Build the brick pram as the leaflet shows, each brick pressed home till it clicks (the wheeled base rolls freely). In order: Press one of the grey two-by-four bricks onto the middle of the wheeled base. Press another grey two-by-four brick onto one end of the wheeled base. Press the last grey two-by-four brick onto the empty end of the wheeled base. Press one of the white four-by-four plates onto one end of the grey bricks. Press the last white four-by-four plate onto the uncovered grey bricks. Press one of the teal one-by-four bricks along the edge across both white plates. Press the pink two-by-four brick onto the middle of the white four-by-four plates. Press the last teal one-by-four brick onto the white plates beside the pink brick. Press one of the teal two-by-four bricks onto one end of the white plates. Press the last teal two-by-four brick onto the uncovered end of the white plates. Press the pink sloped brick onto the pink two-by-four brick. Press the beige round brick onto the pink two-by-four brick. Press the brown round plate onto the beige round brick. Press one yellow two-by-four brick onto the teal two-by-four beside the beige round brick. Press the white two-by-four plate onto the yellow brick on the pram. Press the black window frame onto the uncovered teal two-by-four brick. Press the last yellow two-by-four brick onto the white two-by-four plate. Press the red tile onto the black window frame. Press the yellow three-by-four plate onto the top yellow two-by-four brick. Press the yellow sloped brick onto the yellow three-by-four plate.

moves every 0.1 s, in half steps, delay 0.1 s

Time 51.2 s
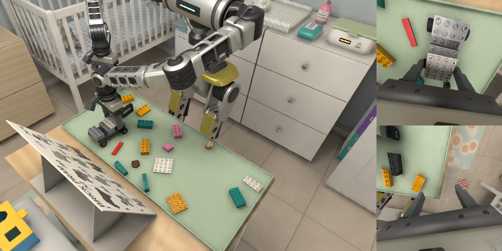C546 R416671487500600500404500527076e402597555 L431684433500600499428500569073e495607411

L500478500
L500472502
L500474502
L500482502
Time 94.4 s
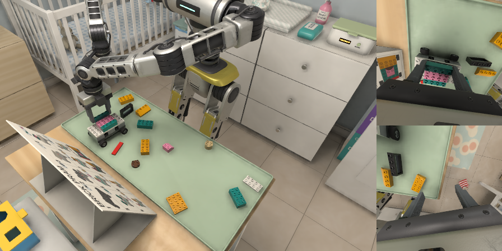C546 R416671487500600500404500527076e401596555 L420676433500600500569500572063e488602419

L500506500
L500508500
L500510500
L500514500
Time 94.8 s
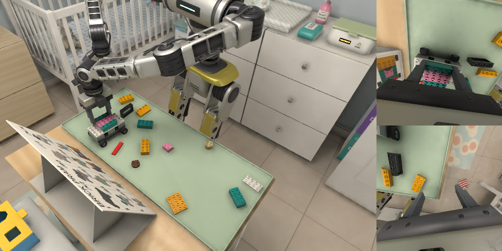C546 R416671487500600500404500527076e401596555 L420678432500600500569500572063e488602420

L500518502
L502522502
L502522502
hold
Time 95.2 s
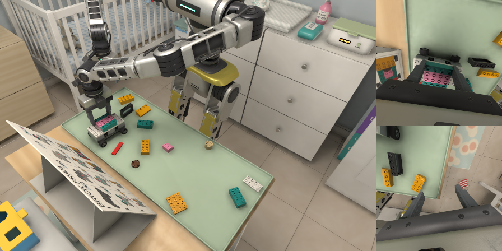C546 R416671487500600500404500527076e401596554 L420679432500600500569500572063e488603421

L500524502
L500522502
L502516502
L502510502
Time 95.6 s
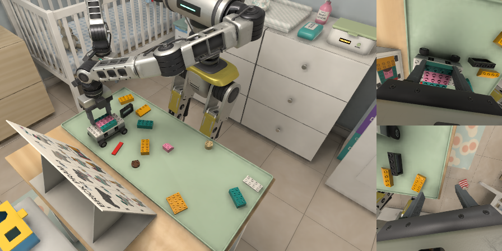C546 R416671487499600500404499527076e401596554 L420679432500600500569500572063e487603421

L500506502
L500502502
hold
hold
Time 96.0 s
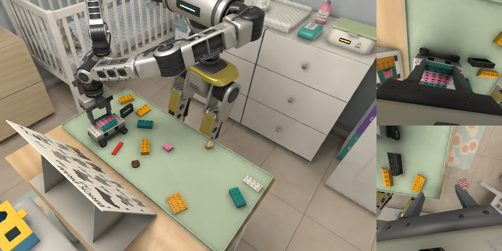C546 R416671487500600500404500527076e401596555 L420679432500600500569500572063e488603420

hold
hold
L500502500500500500510
L500502500500500500509
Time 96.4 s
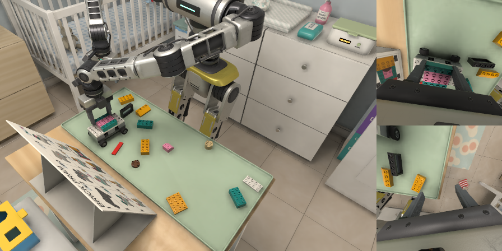C546 R416671487500600500404500527076e401596555 L420679432500600500569500572063e488603420

hold
hold
R502500496 L500494500
R516504480500498500500 L500470500500498500500
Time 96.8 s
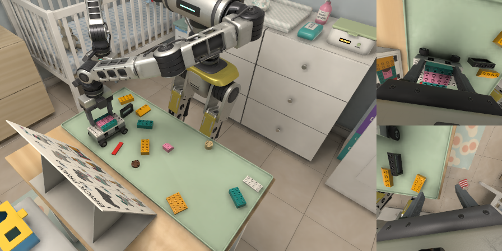C546 R416671487500600500404500527076e401596555 L420679433500600500569500572072e488603420

R535508463500496500500 L506446494500494500500
R551508445500494500500 L536452477500488500500
R563510433500492500500 L567472457500482500500
R567512429500492500500 L583494445500478500500
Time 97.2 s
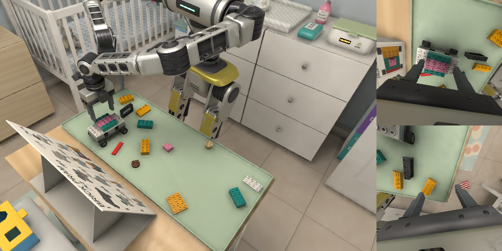C546 R425672478500600500403500523076e400598545 L425670429500600500564500577072e491597413

R565512429500492500500 L589508443502478500500
R565510429500492500500 L591514445502478498500
R567510429498492500500 L591514445500478498500
R565512431498492500500 L589514443500478498500
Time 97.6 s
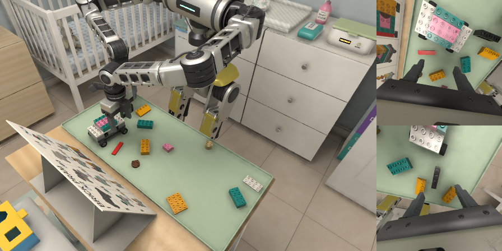C546 R440675462500600500401499517076e401603523 L445671418500600500550500586072e508594396

R565512431500492498500 L589514443500478498500e581490455
R565512429500492498500 L589514443500478500500
R561516433500494500500 L589514443500478500500
R547530451498494500500 L589514443500478500500
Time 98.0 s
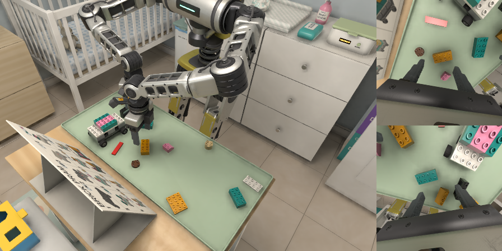C546 R455678447500600501401500511076e409608503 L465674405499600500535500594072e527593386

R528542470498494500500 L589514445500478498500
R512536488 L589514445500478498500
R502522496 L589514445500478500500
R500510500 L589514443500478500500e588496501
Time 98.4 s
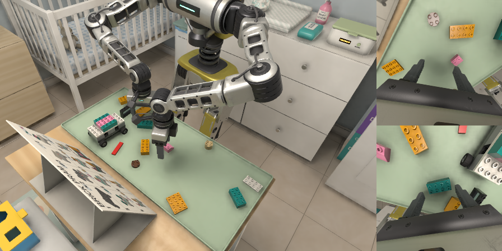C546 R461685441500600500400500508076e416612494 L486677393500600500518500598072e548593382

L589514443500478498500e582490505
L589514443500478498500
L587514445500480500500
L589512445500480500500
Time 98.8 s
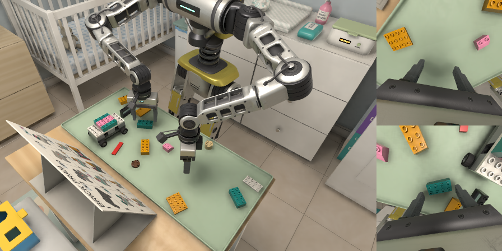C546 R461686441500600500400500508076e416613495 L506680381500600500501500600072e568592384

L591514445500478498500
L589512443500478500500
L587512443500478500500
L589514443500478500500
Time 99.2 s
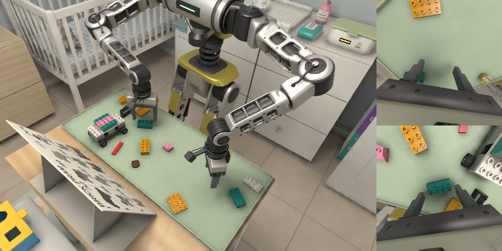C546 R461686441500600500400500508076e416613495 L526683370499600501484499599072e584592390

L587514445498478500500
L573510455498482498500
L553508467500486498500
L528504480
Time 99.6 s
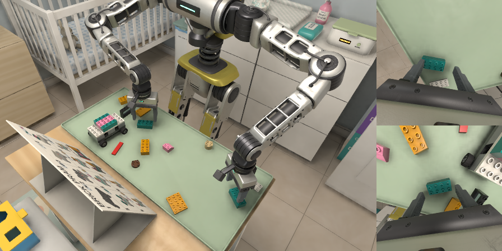C546 R461686441500600500400500508076e416613495 L544686359500600500470500595072e593592395

hold
hold
hold
R500520498
R498540496
